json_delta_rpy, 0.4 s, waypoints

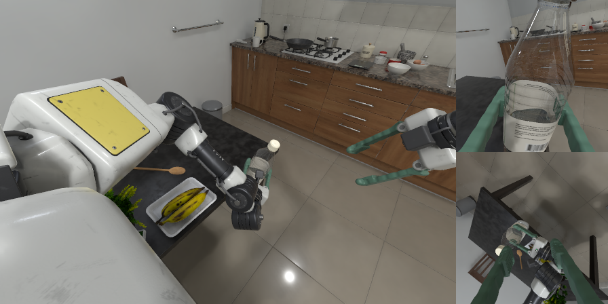R 618 49 413, 8 53 -85, -63 -63 -46, 62. L 654 339 178, 88 45 -15, 39 -87 -31, 74. Head 42 41. Camera 164 57 739, 56 51 -66, 67 -74 0

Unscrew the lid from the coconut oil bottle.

{"right": {"position": {"x": 1.4, "y": 12.8, "z": -20.9}, "rotation": {"roll": 0.0, "pitch": -0.1, "yaw": 0.0}}, "left": {"position": {"x": -7.5, "y": -96.8, "z": 12.4}, "rotation": {"roll": 8.0, "pitch": 2.7, "yaw": -11.9}, "grip": 0.54}}
